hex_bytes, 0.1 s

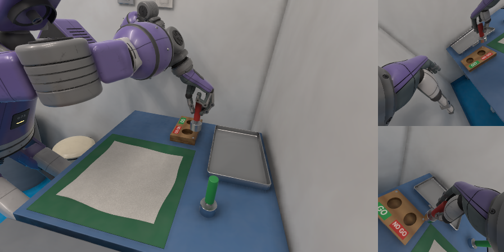R 52 256 577, 0 100 -1, 100 0 5, 14, tips 15 32 124, 24 62 126, 6 59 126, -10 43 56. L -75 174 888, 0 100 0, -97 0 24, 96, tips 15 12 123, 21 -106 124, 4 -106 125, -13 -107 122. Base. Camera 397, 4 48 87, 100 -9 0

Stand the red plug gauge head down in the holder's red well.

8B87C1829800800800FFF800800800800800800800800800800800800800800800800800800000800800800800800800800800800800800800800800800
